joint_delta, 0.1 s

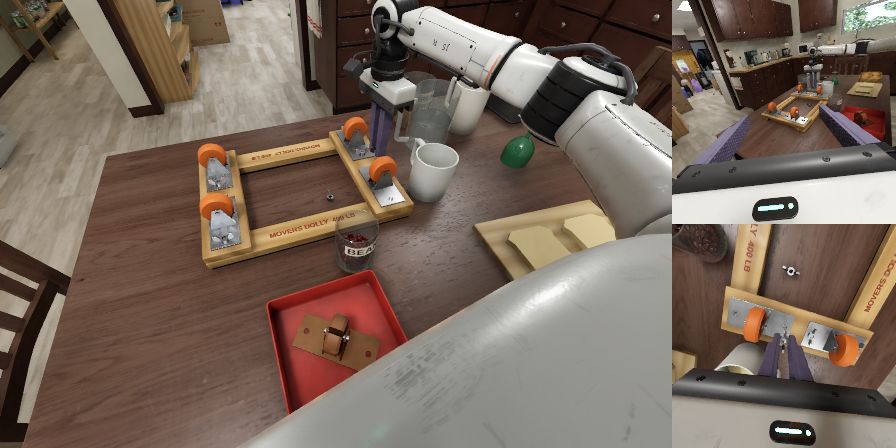R joints 82 44 -74 59 -101 97 -75, 580 -390 109, 0 -1 -100, 100 -3 0, 15. L joints 10 45 37 101 -64 92 -47, 435 345 308, 48 -86 -17, -87 -48 -1, 128. Torso joints 290. Base. Head -29 50. Camera 137 -37 504, 56 -30 -77, -48 -88 0

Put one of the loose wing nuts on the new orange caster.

R494500499499499493499485 B500500500
